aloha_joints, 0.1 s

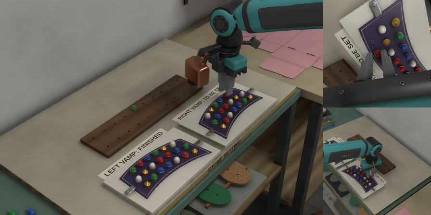R joints -20 -9 119 0 70 -74, 514 165 865, -1 0 -100, -100 -8 1, 18. Camera -405 901 1648, 70 -40 -59, -51 -86 -3
[-0.347, -0.159, 2.078, 0.001, 1.225, -1.299, 0.17]

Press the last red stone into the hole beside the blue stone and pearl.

[-0.349, -0.160, 2.072, 0.001, 1.233, -1.297, 0.17]
